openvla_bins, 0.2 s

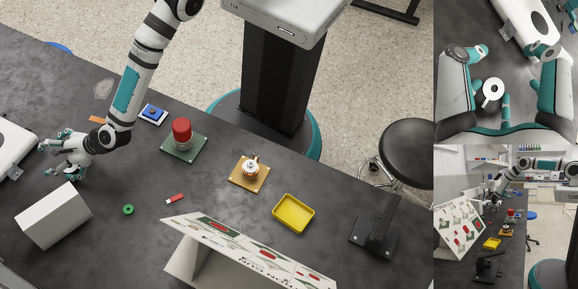R -478 43 1287, -80 28 53, 25 -65 72, 105, tips 0 -61 147, 58 -19 146, 36 49 146, -35 49 146, -57 -19 147. Base. Camera 1153, -1 -54 -84

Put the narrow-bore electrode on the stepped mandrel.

128 130 131 128 128 128 169 128 128 128 128 128 128 128 128 128 128 128 128 128 128 128 128 128 128
